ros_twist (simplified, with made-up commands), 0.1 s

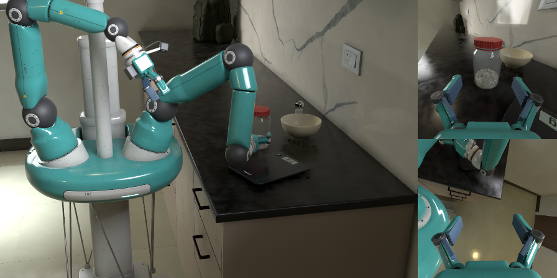R 283 173 277, 31 50 -81, 87 19 45, 96. L 125 499 79, -88 46 -8, 47 88 0, 96. Camera 1849 2 770, -91 18 -37, 19 98 0

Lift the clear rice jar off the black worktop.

right_twist: {linear: {x: 0.000, y: 0.000, z: 0.000}, angular: {x: 0.00, y: 0.00, z: 0.00}}
right_gripper: {position: 0.096}
left_twist: {linear: {x: -0.092, y: 0.052, z: -0.044}, angular: {x: 0.00, y: 0.00, z: 0.00}}
left_gripper: {position: 0.096}
